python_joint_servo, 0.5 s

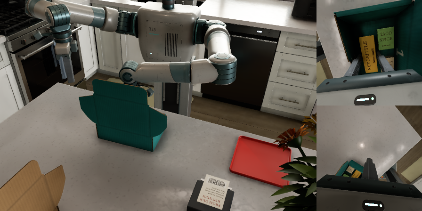R joints 117 43 -99 98 -69 97 -60, 592 -254 215, 0 0 -100, -91 -43 0, 0. L joints 95 16 -96 99 -86 85 -10, 573 -2 21, 0 0 -100, 100 -3 0, 58. Torso joints 676. Base. Camera 1457 385 808, -78 -24 -58, -30 95 1
right.servo_j([2.042, 0.751, -1.724, 1.716, -1.208, 1.689, -1.049])
right.gripper.move(0.000)
left.servo_j([1.659, 0.284, -1.674, 1.723, -1.502, 1.478, -0.168])
left.gripper.move(0.058)
torso.move(0.676)
base.move(0.000, 0.000, 0.000)

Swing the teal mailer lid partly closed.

right.servo_j([2.120, 0.596, -1.695, 1.515, -1.129, 1.785, -0.940])
left.servo_j([1.776, 0.320, -1.587, 1.705, -1.374, 1.590, -0.232])
left.gripper.move(0.054)
